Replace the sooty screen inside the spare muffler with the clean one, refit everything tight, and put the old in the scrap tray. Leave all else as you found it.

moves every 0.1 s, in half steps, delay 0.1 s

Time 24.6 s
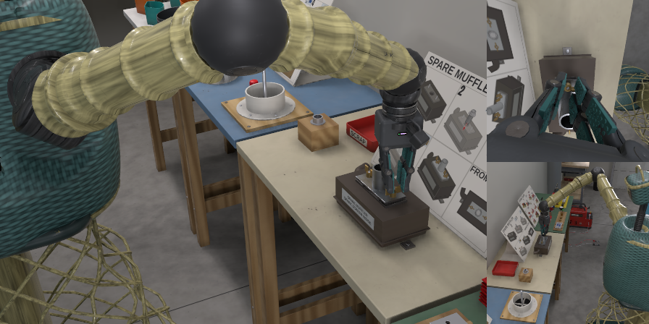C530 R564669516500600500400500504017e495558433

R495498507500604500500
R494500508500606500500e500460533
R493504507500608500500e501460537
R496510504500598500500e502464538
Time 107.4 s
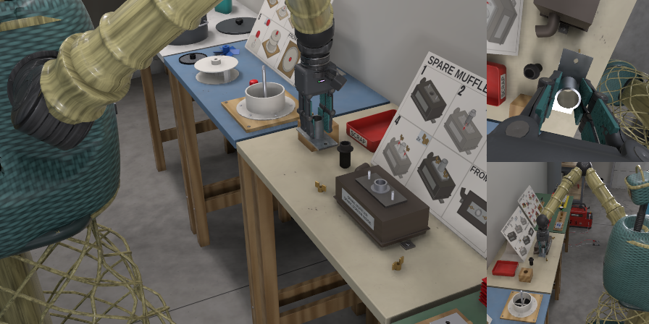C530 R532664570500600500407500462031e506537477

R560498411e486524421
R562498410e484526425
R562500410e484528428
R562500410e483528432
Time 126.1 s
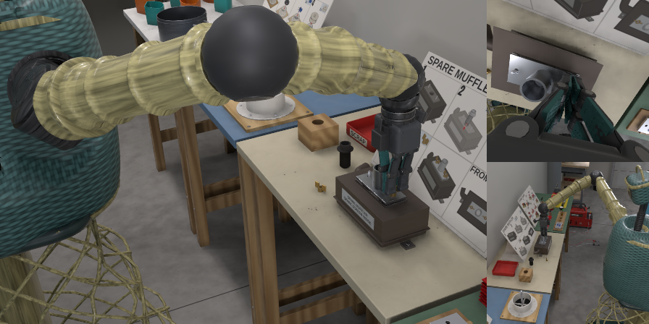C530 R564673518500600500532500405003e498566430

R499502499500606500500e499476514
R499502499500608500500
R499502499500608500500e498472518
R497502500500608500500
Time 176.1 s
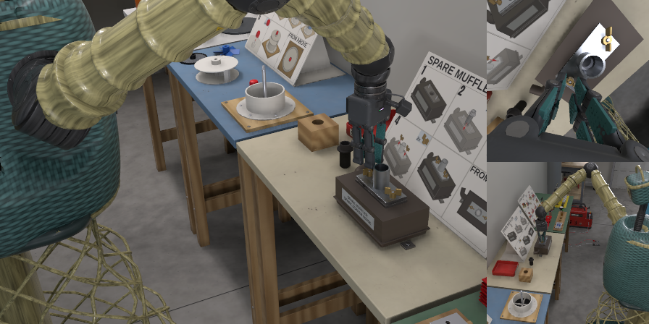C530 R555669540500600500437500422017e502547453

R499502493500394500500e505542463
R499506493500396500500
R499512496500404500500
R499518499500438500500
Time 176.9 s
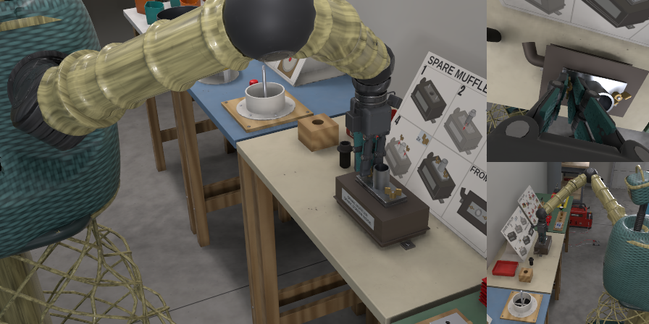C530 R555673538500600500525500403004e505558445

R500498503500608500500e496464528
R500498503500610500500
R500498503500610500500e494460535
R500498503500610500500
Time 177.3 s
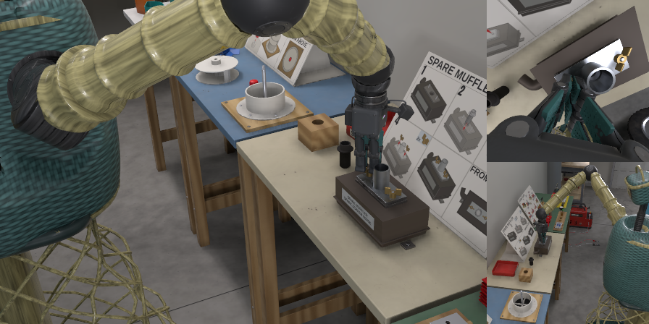C530 R555673539500600500449500414003e504551451

R501498501500610500500e493458541
R501498501499610501500
R501498501500612500500e491456551
R503498500500614500500
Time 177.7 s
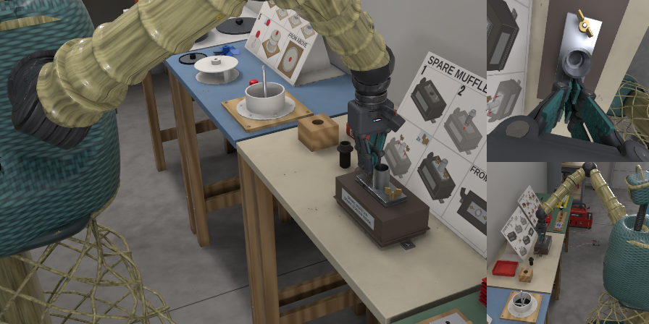C530 R555673539500600500402500478003e503542460

R503498500500616500500
R503498500500620500500e485448573
R501498499500622500500
R501498499500612500511
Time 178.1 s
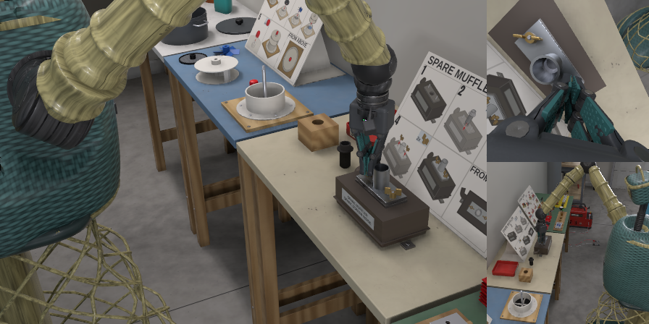C530 R556674539500600500420499560003e500532473

R500496500499570499500e489470553
R500498500499526499500
hold
hold
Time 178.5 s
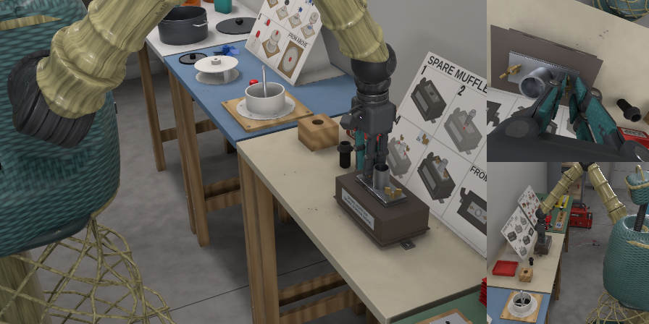C530 R556673539500600500463500593017e498525484

hold
hold
R499498501
hold
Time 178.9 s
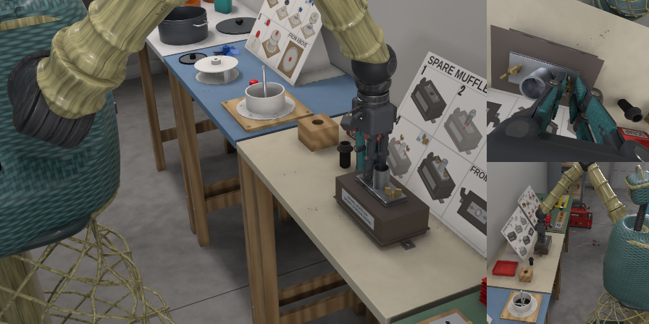C530 R556673539500600500463500593017e498526484

R500496500499492501500
R498480504499450501500
R495468507500404500500
R494478505500384500500e506540414
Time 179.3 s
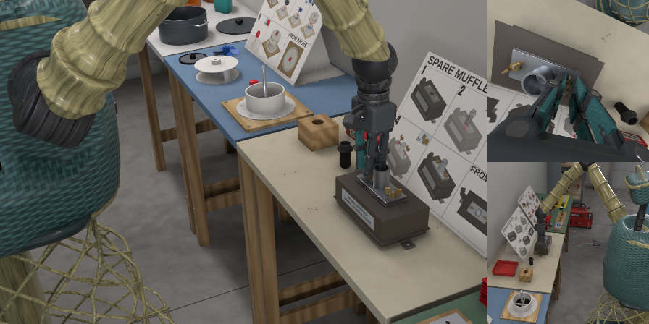C530 R556672539500600500449500586017e498526481

R493494504500380500500e513552421
R496504504500382500500e515554430
R497502503500384500500
R499498501500388500500e513550445
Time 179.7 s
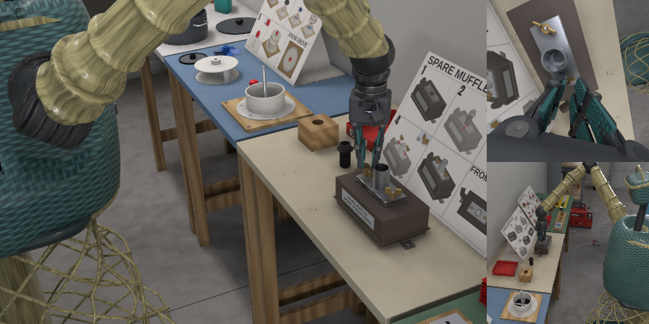C530 R555669540500600500401500516017e500536464

R499500501500390500500
R499502501500392500500e511546455
R499500501500392500500
R499500499500392500500e508542464
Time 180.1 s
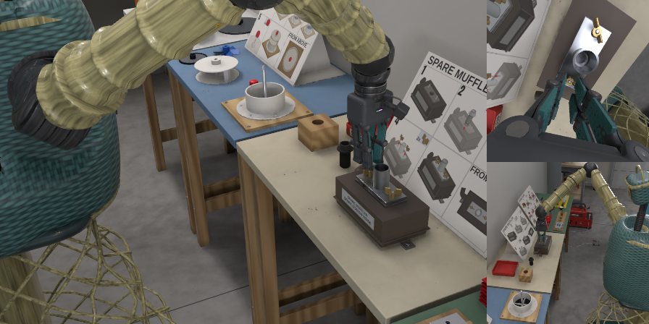C530 R555669540500600500421500438017e502546454

R499500496500392500500
R499502493500394500500e503540465
R499504493500396500500
R499510493500402500500
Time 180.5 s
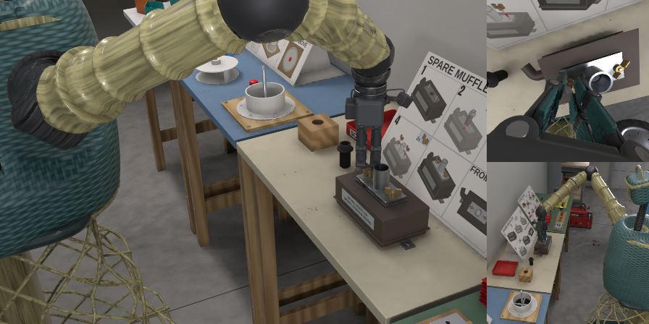C530 R555669539500600500490500401017e504555446

R500516497500434500500e506526486
R499522501500478500483e507518496
R499518501500534500500e504498507
R500506503500580500500e499480517
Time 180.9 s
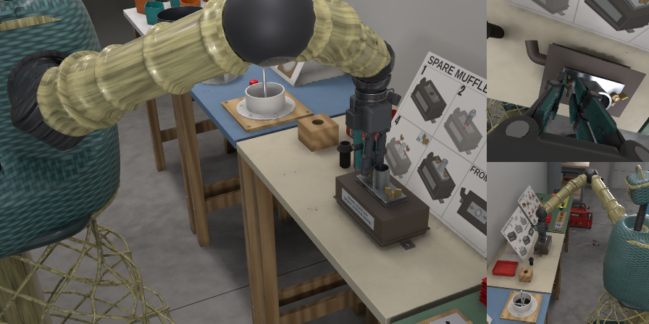C530 R554673538500600500537500407014e505560444

R500500503500602500500
R500500503500606500500e496466525
R500500503500608500500e497466527
R500500503500608500500
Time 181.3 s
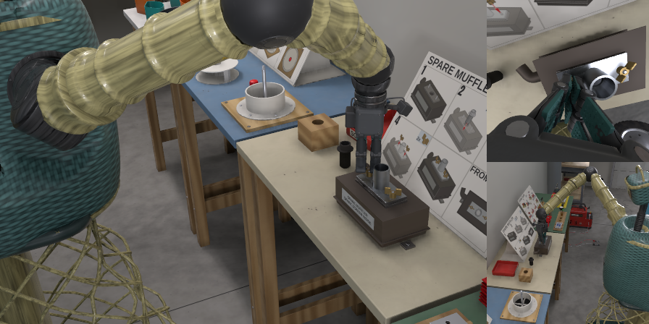C530 R554673539500600500471500404003e504555448

R501500501500608500500e495462537
R501500501500610500500
R501500501500610500500e495460542
R503500500499612501500
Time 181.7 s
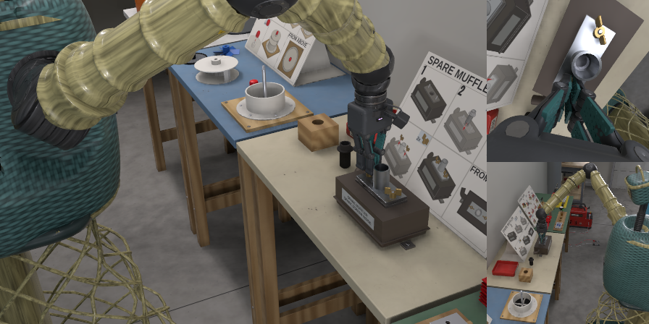C530 R555673539500600500411501455003e503546455

R503500500500614500500e491454553
R503500500500616500500
R501500499500618500500
R501498499500620500500e485448573
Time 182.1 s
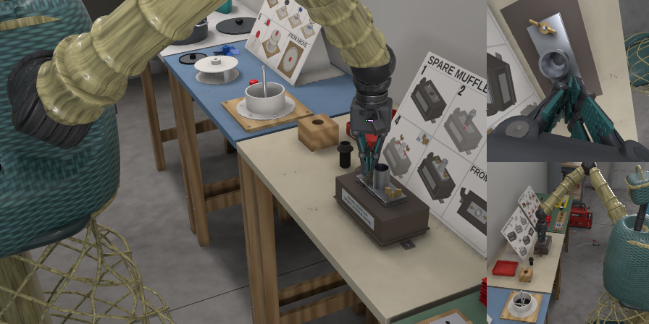C530 R555673539500600500407500537003e502537466

R501498499500618500511
R501498499500582500500
R500498500
R500498500497506500500
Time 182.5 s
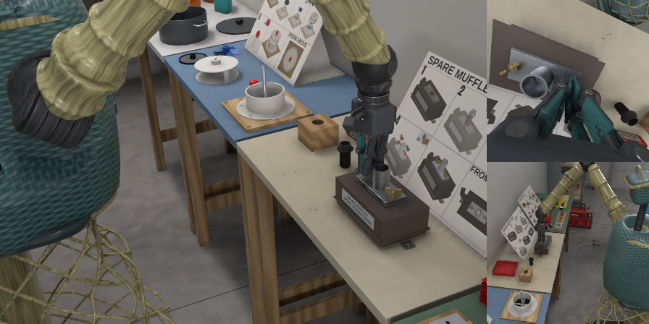C530 R556674539500600501460499592003e499527480

hold
hold
hold
hold
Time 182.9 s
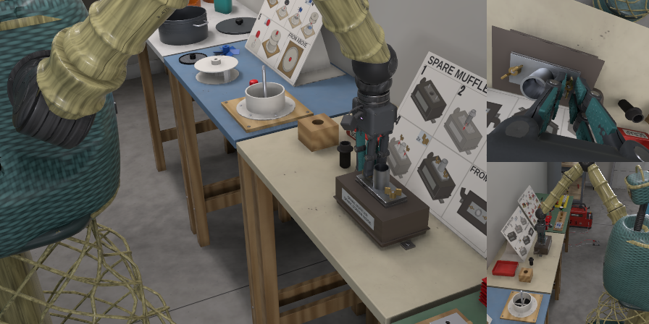C530 R556673539500600500463500593017e499527482

R497482503500450500500e498516453
R495466507500400500500e499532415
R493476504500380500500e505544412
R493496504500380500500e514550429
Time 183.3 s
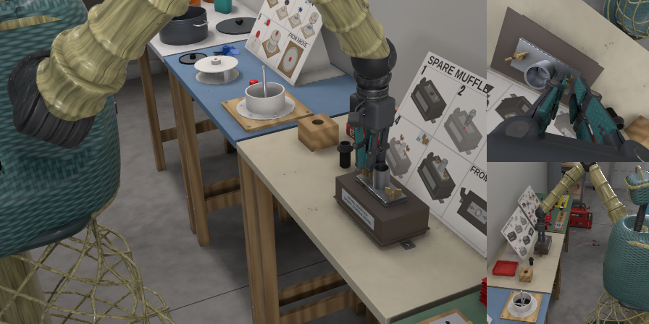C530 R556670540500600500433500574017e498530473

R495504507500382500500e516554437
R498502504500384500500e514552444
R497500500500388500500
R499500499500390500500e511548455
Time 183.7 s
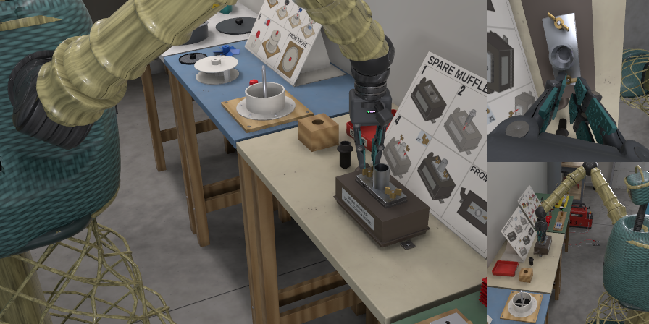C530 R555669541500600500400500495017e501541459

R499500501500390500500
R499500501500390500500e509544465
R500498500500392500500
R499500496500394500500e505540466
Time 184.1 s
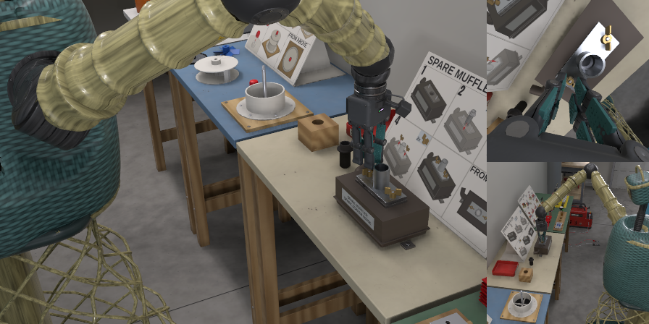C530 R554669540500600500436500423017e503550450

R499502493500396500500
R499506493500396500500e503538468
R500510494500400500500
R500516497500434500500
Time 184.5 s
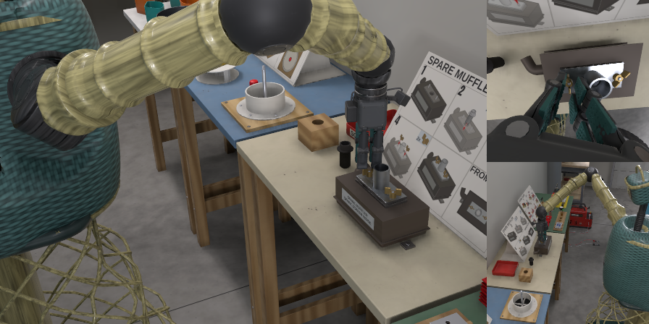C530 R554670539500600500509500400017e504558444

R499522499500480500483
R497516503500534500500
R498506504500580500500e501482516
R500500503500602500500
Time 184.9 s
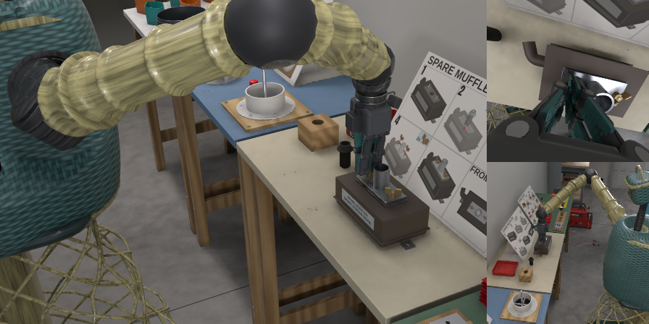C530 R554673539500600500527500404003e505560444

R500500503500606500500e497472521
R500500503500606500500
R501500501500608500500e497466530
R501500501500608500500
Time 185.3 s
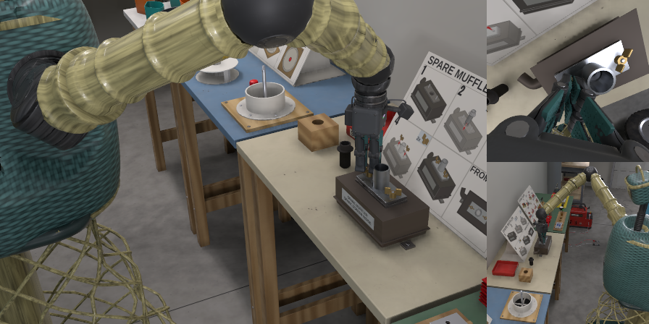C530 R554673539500600500452500412003e505554448

R501500501500610500500e495462537
R501500501499610501500
R503500500499612501500e493460544
R503500500500614500500
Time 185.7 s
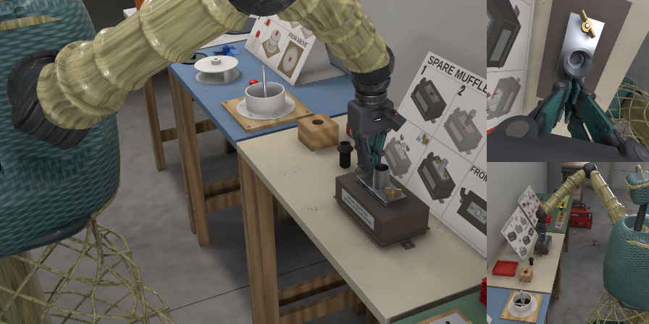C530 R555673539500600500403500474003e503546456

R503500500500614500500
R501500499500614500500e490450560
R501500499500616500500
R501500499500618500511e486450574
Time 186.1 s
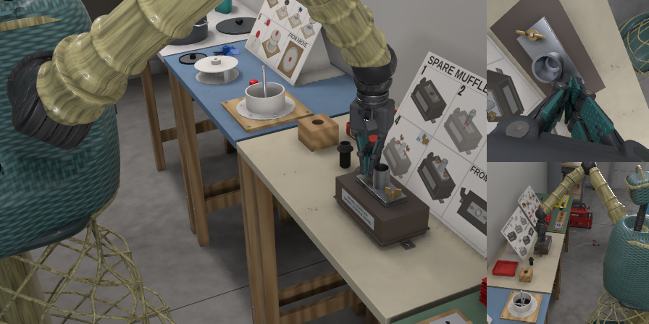C530 R556673539500600501417499555003e501536467

R501500499499586499500
R500500500497536500500
hold
R500498500500500500500
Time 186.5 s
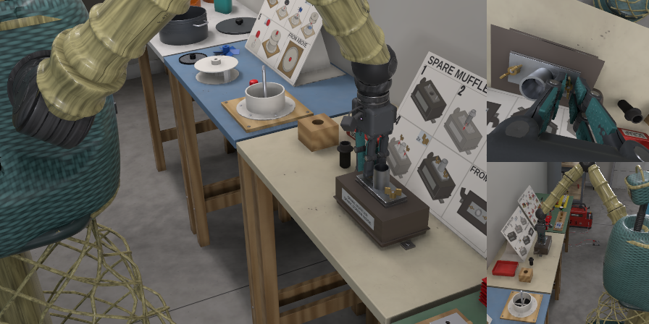C530 R556674539500600500463500593017e499529478

R500498500
hold
hold
hold
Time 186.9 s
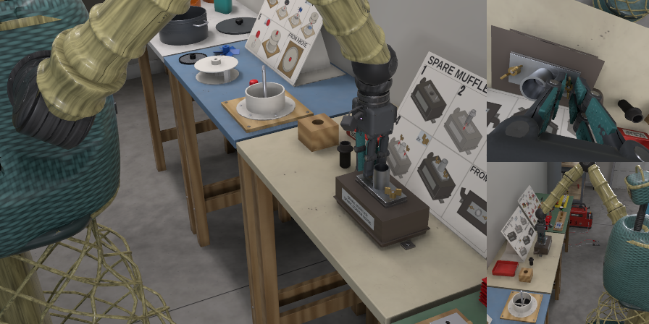C530 R556673539500600500463500593017e499529478

R498482504500450500500e500516457
R495466507500400500500e499532421
R493476504500382500500e505544418
R493496504500380500500e512550433
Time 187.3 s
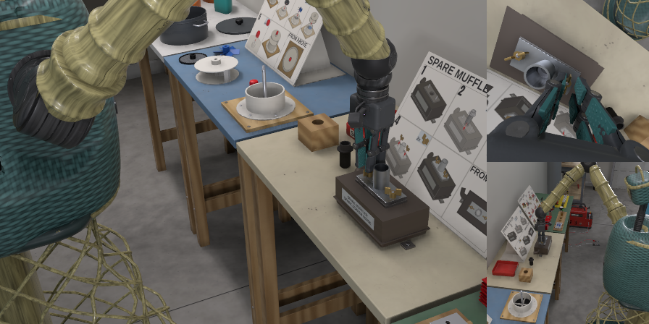C530 R556670540500600500433500574017e499532470

R495504507500382500500e516554443
R498502504500384500500e513552448
R497500500500388500500
R499498499500390500500e511546458
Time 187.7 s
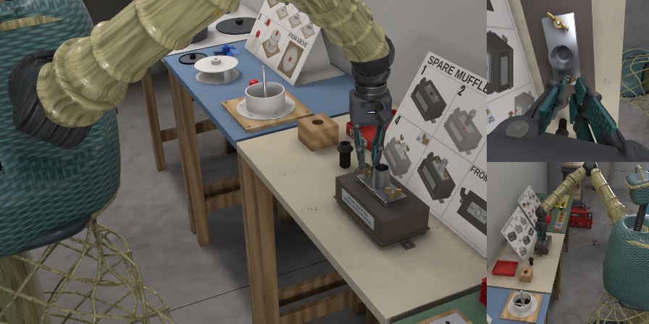C530 R555669540500600500400500495017e502543457

R499500501500390500500
R500502503500390500500e508542464
R500500500500392500500
R500500494500394500500
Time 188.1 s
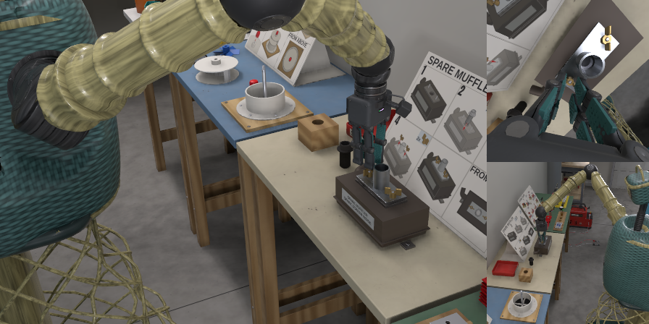C530 R555669540500600500436500423017e504552449

R499502493500394500500e502536469
R497506494500394500500
R497510494501400499500
R499516496500436500500
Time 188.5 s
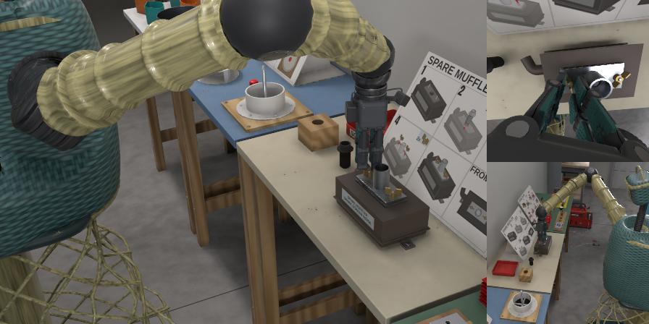C530 R555670539500600500509500400017e504559443

R500520500500480500483e509516498
R500514503500534500500e505502506
R498508504500580500500e501484513
R500502503500602500500e499474520
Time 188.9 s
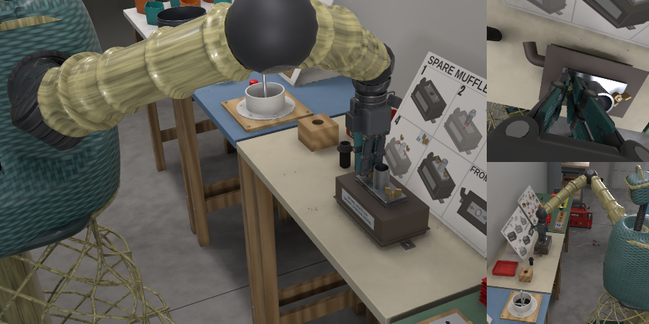C530 R555673539500600500527500404003e505562443

R500500503500606500500
R500500503500606500500e497468527
R500500503500608500500
R500500503500608500500e497466530
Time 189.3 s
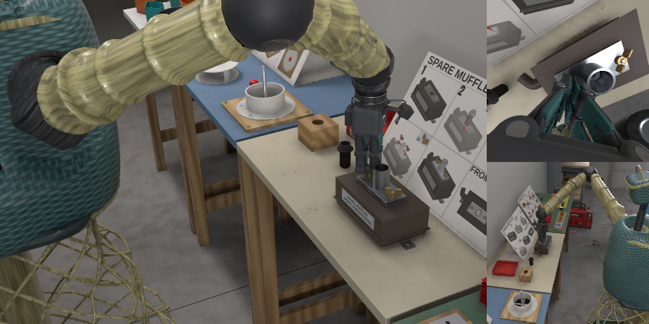C530 R555673539500600500452500412003e505556447

R501500501500610500500
R501500501500610500500e495464537
R501500501500610500500
R503500500500610500500e493460544
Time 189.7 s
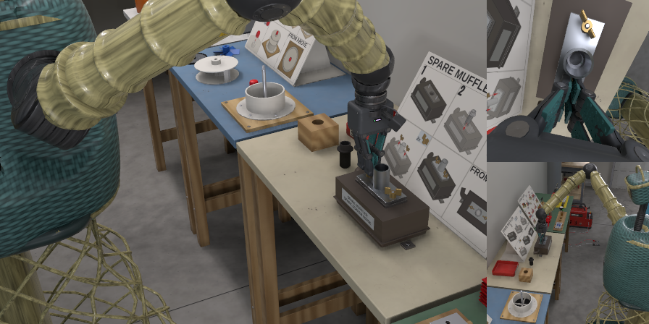C530 R555673539500600500403500474003e504548454

R503500500501612501500
R503500500501614501500
R501500499500616500500e488450562
R501500499499616499511
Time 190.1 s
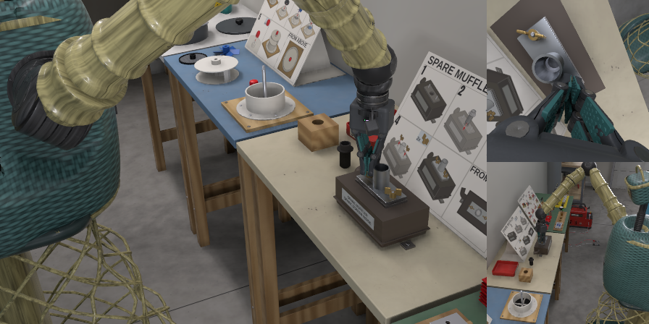C530 R556674539499600501416499554003e502538465

R501500499499588499500e488462556
R500500500499542499500
R500498500500510500500
hold
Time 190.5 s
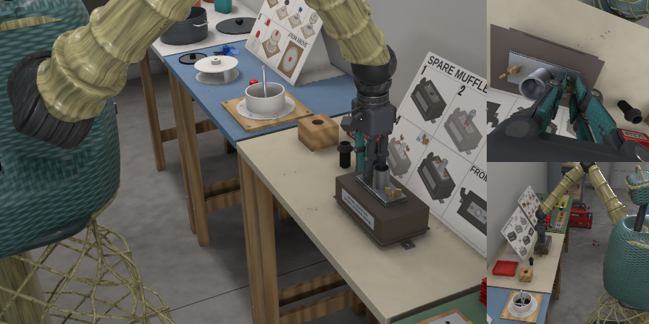C530 R556674539500600500463500593017e500531475

hold
hold
R497480505500450500500
R495466507500400500500e500530431
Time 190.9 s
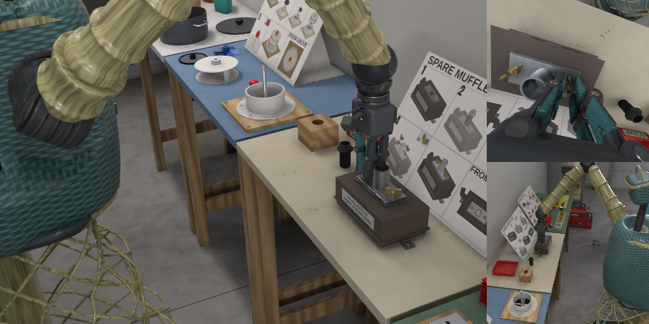C530 R556674539500600500463500593017e500531475

R493476504500380500500e506544425
R493496504500380500500e512550438
R494504505499384499500e514552447
R497502503499388499500e513550454
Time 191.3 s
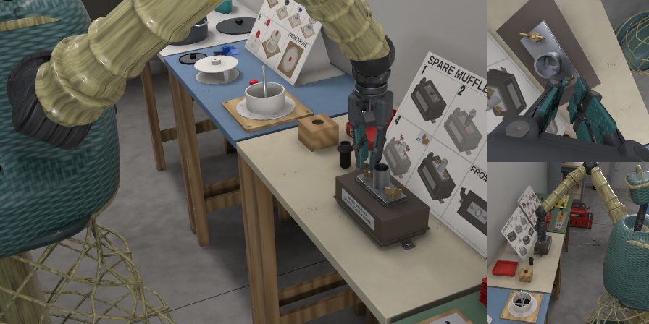C530 R555669540500600500407500537017e501539461

R499500501500390500500
R500500500500392500500e511544464
R500500500500392500500
R499500501500390500500e507540469
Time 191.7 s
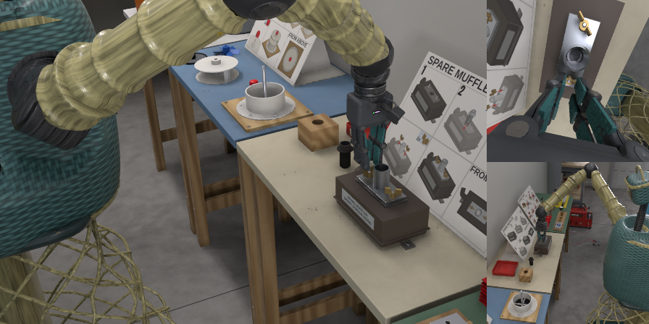C530 R555669540500600500410500457017e503549452

R499500499500392500500
R499500496500394500500e504538472
R499500493500394500500
R499504493499394499500e503534476
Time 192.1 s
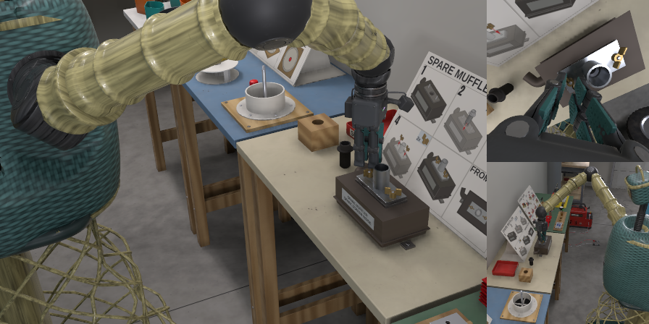C530 R555669540500600500468500405017e504557445

R499510496499398499500
R499518499500430500500
R500522500500474500483
R500516500500530500500e504502504
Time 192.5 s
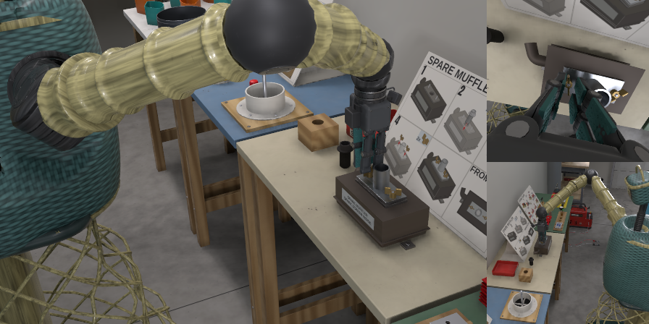C530 R554672539500600500535500406017e505563442

R499506501500576500500e501488510
R500500503500600500500
R500500503500608500500e498472518
R500500503500610500500
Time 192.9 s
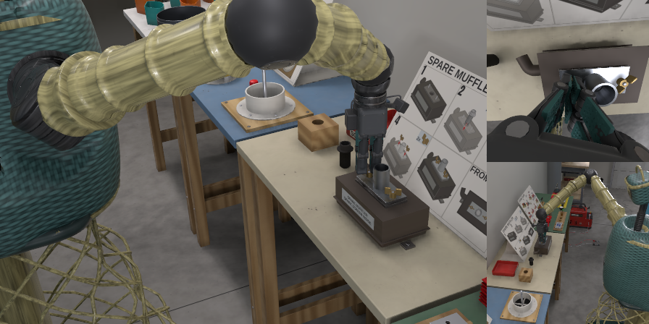C530 R554674539500600500493500400003e505560444

R500500503500608500500e497468524
R501500501500608500500
R501500501500608500500e496466528
R501500501500608500500
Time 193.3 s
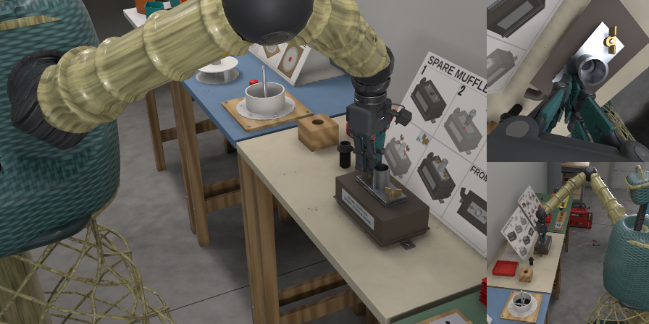C530 R555674539500600500423500436003e505554449

R501500501500612500500e494462535
R503500500500614500500
R503500500500614500500
R501500499500612500500e490456546
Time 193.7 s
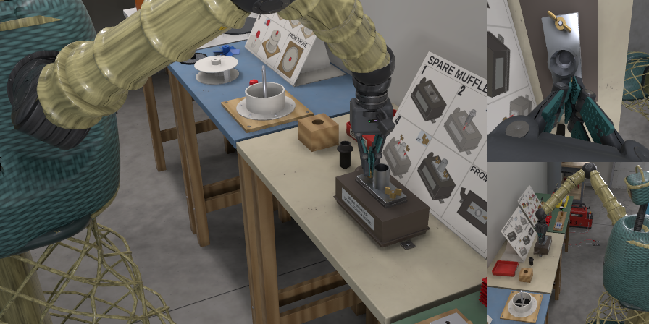C530 R555674539500600500401500513003e504545457

R501500499500614500500
R501500499500618500500e487450560
R501500499500620500500
R500500497500618500500e484448576
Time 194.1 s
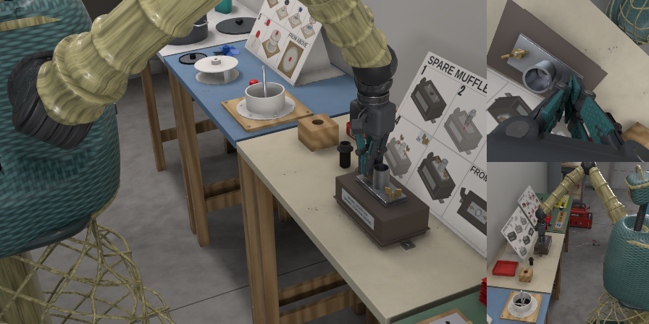C530 R556674539500600500444499583003e501536468

R499500499499584499500
R500500500497538500500
hold
hold
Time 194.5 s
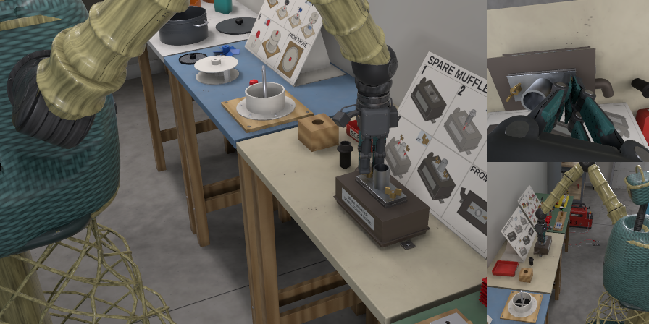C530 R556674539500600500501500600003e499528480

R500500500500536500500e495490518
R499498499500564500500
R500498500500550500500
hold
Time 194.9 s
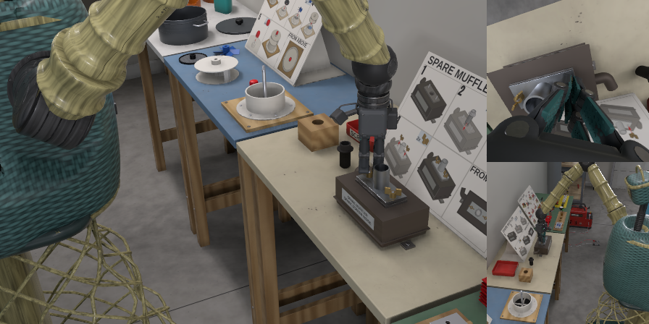C530 R556674538500600500524500597003e498526484

hold
hold
R500498500500502500510
R500498500500502500507
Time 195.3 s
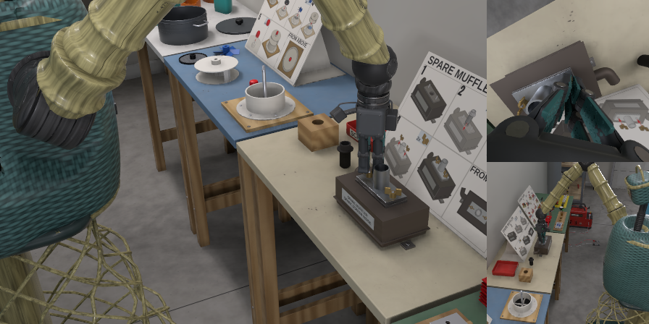C530 R556674538500600500532500595003e498525486

R499500499
R499502496500500500500
R497488497
R496468501
